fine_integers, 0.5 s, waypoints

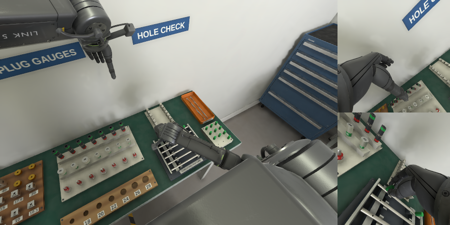R 462 -176 888, 0 -4 -100, 100 2 0, 7, tips 11 29 105, 18 50 106, 3 47 106, -8 34 55, -18 33 50. L 562 -64 1278, 0 0 -100, -100 0 0, 81, tips 13 10 103, 18 -89 104, 3 -90 105, -11 -90 102, -24 -88 86. Base. Head -29 52. Camera 120 -37 1556, 54 -30 -79, -48 -88 0
46211,-17617,88810,21777,22234,-398,652,1132,2937,10484,1807,4958,10591,345,4739,10573,-804,3388,5538,-1818,3328,4962,56173,-6429,127766,22214,-22210,-39,8060,1266,1033,10331,1773,-8905,10425,333,-8955,10524,-1054,-9010,10210,-2366,-8790,8572,0,0,0,-4985,9009

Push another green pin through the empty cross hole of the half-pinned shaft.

45513,-17969,90635,21540,21970,632,1419,1121,2507,10495,1821,5301,10507,244,5313,10570,-810,3433,5537,-1797,3331,4918,56181,-6432,127769,22214,-22208,-50,8060,1266,1033,10331,1773,-8905,10425,333,-8955,10524,-1054,-9010,10210,-2366,-8790,8572,-8,-14,0,-4985,9005
